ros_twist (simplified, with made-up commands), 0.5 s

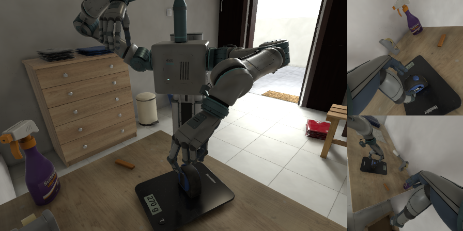R 416 -120 355, 0 0 -100, 100 9 0, 93, tips 15 -10 122, 21 103 119, 4 105 123, -13 105 119, -28 101 98. L 669 147 104, 0 1 -100, -67 74 1, 55, tips 15 -12 122, 23 -83 123, 6 -83 123, -9 -31 78, -19 -33 70. Camera 1074 223 429, -87 -24 -43, -24 97 -4

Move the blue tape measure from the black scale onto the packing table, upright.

right_twist: {linear: {x: 0.000, y: 0.000, z: 0.000}, angular: {x: 0.00, y: 0.00, z: 0.00}}
right_gripper: {position: 0.093}
right_thumb: {thumb_x: 0.000, thumb_y: 0.000, thumb_z: 0.000}
right_index: {index_x: 0.000, index_y: 0.000, index_z: 0.000}
right_middle: {middle_x: 0.000, middle_y: 0.000, middle_z: 0.000}
right_ring: {ring_x: 0.000, ring_y: 0.000, ring_z: 0.000}
right_little: {little_x: 0.000, little_y: 0.000, little_z: 0.000}
left_twist: {linear: {x: 0.000, y: -0.001, z: -0.072}, angular: {x: 0.00, y: 0.00, z: 0.00}}
left_gripper: {position: 0.056}
left_thumb: {thumb_x: 0.000, thumb_y: 0.000, thumb_z: 0.000}
left_index: {index_x: 0.000, index_y: 0.000, index_z: 0.000}
left_middle: {middle_x: 0.000, middle_y: 0.000, middle_z: 0.000}
left_ring: {ring_x: 0.000, ring_y: 0.000, ring_z: 0.000}
left_little: {little_x: 0.000, little_y: 0.000, little_z: 0.000}
